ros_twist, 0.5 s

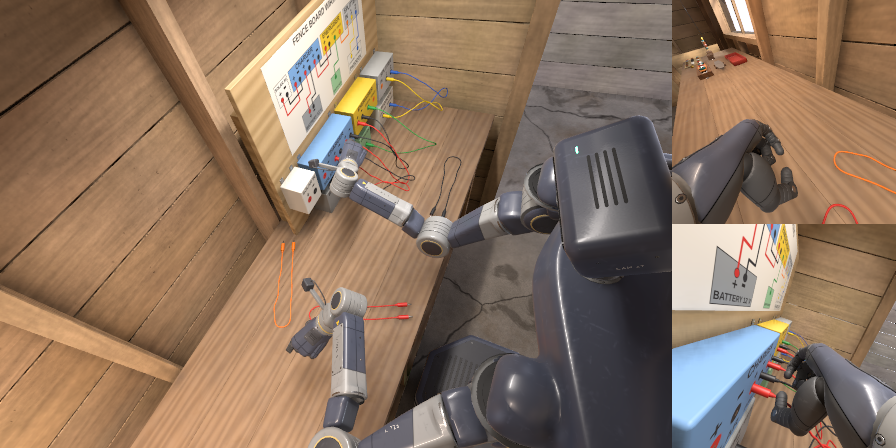R 674 -383 216, 41 -44 -80, -2 -88 47, 10, tips 17 29 107, 18 65 108, 6 43 74, -10 40 66, -21 39 59. L 555 198 114, 42 -13 -90, -30 -95 0, 10, tips 18 -29 106, 17 -65 108, 7 -43 74, -10 -40 66, -21 -39 59. Base. Camera 201 355 1047, 37 -46 -81, -89 -44 -16

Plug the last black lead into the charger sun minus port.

right_twist: {linear: {x: -0.202, y: -0.025, z: 0.025}, angular: {x: 0.24, y: 0.04, z: 0.75}}
right_gripper: {position: 0.011}
right_thumb: {thumb_x: 0.000, thumb_y: 0.000, thumb_z: 0.000}
right_index: {index_x: 0.000, index_y: 0.000, index_z: 0.000}
right_middle: {middle_x: 0.000, middle_y: 0.000, middle_z: 0.000}
right_ring: {ring_x: 0.000, ring_y: 0.000, ring_z: 0.000}
right_little: {little_x: 0.000, little_y: 0.000, little_z: 0.000}
left_twist: {linear: {x: 0.000, y: 0.000, z: 0.000}, angular: {x: 0.00, y: 0.00, z: 0.00}}
left_gripper: {position: 0.010}
left_thumb: {thumb_x: 0.000, thumb_y: 0.000, thumb_z: 0.000}
left_index: {index_x: 0.000, index_y: 0.000, index_z: 0.000}
left_middle: {middle_x: 0.000, middle_y: 0.000, middle_z: 0.000}
left_ring: {ring_x: 0.000, ring_y: 0.000, ring_z: 0.000}
left_little: {little_x: 0.000, little_y: 0.000, little_z: 0.000}
cmd_vel: {linear: {x: 0.000, y: 0.000}, angular: {z: 0.000}}
